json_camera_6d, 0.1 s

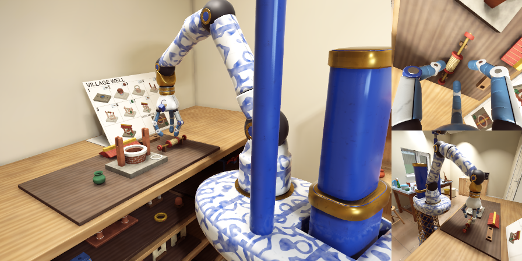R -103 5 1159, 4 96 28, -79 -15 60, 50, tips 0 -33 146, 28 17 146, -28 17 146. Base. Camera 1287, -3 -95 -30
{"arm": {"position": [-0.103, 0.005, 1.159], "rotation": [-0.615, 0.245, -0.750, -0.788, -0.146, 0.598], "gripper": 0.050, "thumb": [0.000, -0.033, 0.146], "index": [0.028, 0.017, 0.146], "middle": [-0.028, 0.017, 0.146]}, "base": [0.000, 0.000, 0.000]}

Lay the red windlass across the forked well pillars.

{"arm": {"position": [-0.102, 0.007, 1.161], "rotation": [-0.614, 0.253, -0.748, -0.788, -0.152, 0.596], "gripper": 0.050, "thumb": [0.000, -0.033, 0.146], "index": [0.028, 0.017, 0.146], "middle": [-0.029, 0.016, 0.146]}, "base": [0.000, 0.000, 0.000]}
